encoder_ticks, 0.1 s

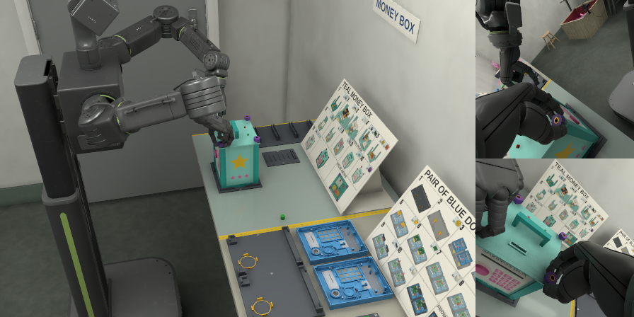R joints 116 28 -121 135 59 -77 120, 414 -73 187, 0 0 -100, 99 -12 0, 14, tips 12 25 104, 20 52 106, 5 52 105, -8 36 47, -19 35 43. L joints 102 45 -109 113 122 -50 -50, 413 66 188, 0 0 -100, 23 97 0, 14, tips 13 -25 104, 21 -51 106, 5 -53 105, -8 -36 47, -18 -35 43. Torso joints 732. Base. Camera 198 -1426 1092, 16 80 -58, 98 -21 -2
3371,2365,674,3589,2715,1170,3418,14,12,25,104,20,52,106,5,52,105,-8,36,47,-19,35,43,3209,2555,808,3332,3437,1482,1475,14,13,-25,104,21,-51,106,5,-53,105,-8,-36,47,-18,-35,43,732,0,0,2048

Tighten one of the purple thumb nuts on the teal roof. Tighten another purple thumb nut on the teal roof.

3415,2388,646,3604,2703,1246,3344,15,12,24,104,21,54,106,5,52,105,-8,35,48,-18,35,43,3245,2569,784,3368,3399,1531,1589,16,13,-24,104,21,-51,106,5,-53,105,-8,-35,47,-18,-35,43,732,0,0,2048
